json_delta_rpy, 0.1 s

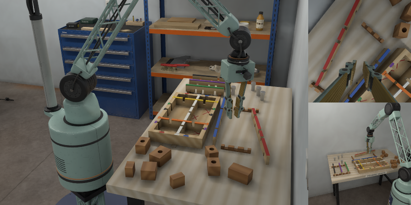R 418 -615 950, -1 2 -100, -85 52 2, 24. Base. Camera -787 -1360 1682, 62 65 -44, 71 -71 -4

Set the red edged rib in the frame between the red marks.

{"arm": {"position": {"x": 12.8, "y": -19.6, "z": -0.5}, "rotation": {"roll": -0.1, "pitch": 0.1, "yaw": -4.6}}}
